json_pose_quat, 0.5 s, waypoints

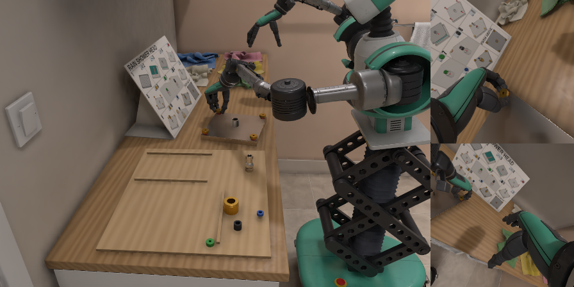R 400 -328 239, 0 0 -100, 100 0 0, 96, tips 15 -12 123, 21 106 124, 4 106 125, -13 107 122, -28 104 102. L 571 -124 37, 0 1 -100, -77 64 1, 17, tips 16 -32 124, 24 -65 125, 6 -65 125, -10 -42 56, -22 -42 51. Base. Camera 446 1185 625, 10 -87 -49, -100 -10 -3
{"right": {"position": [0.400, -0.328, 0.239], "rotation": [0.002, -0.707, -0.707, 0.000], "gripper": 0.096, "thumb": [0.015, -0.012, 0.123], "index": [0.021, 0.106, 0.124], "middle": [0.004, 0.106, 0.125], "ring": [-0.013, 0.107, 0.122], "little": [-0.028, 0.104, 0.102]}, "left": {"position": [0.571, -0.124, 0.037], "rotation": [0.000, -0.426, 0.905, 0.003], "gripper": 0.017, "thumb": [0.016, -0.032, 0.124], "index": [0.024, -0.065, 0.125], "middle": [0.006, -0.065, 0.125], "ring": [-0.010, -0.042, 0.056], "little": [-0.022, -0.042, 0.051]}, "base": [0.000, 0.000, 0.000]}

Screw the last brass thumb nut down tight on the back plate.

{"left": {"position": [0.573, -0.122, 0.038], "rotation": [-0.001, -0.054, 0.999, -0.003], "gripper": 0.019, "thumb": [0.016, -0.031, 0.124], "index": [0.024, -0.066, 0.125], "middle": [0.006, -0.066, 0.125], "ring": [-0.010, -0.042, 0.057]}}
